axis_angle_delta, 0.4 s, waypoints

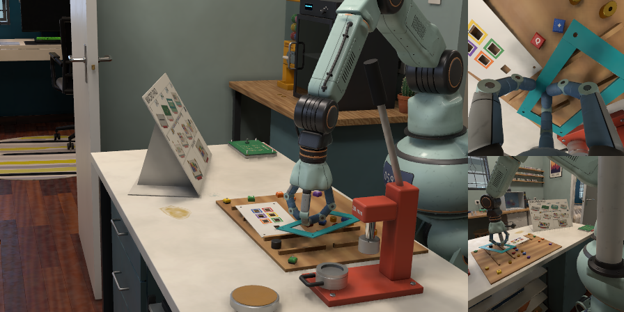R 456 264 42, 0 -5 -100, -39 92 -5, 13, tips 0 -26 134, 7 5 133, -6 5 133. Base. Camera 1094 1587 590, -32 -91 -26, -95 32 2

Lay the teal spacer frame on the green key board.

position: 0.0 -0.1 1.8; rotation: -0.21 0.97 -0.11 0.1; gripper: 0.0; thumb: 0.0 0.7 -0.4; index: -0.3 -0.3 -0.3; middle: 0.4 -0.4 -0.4
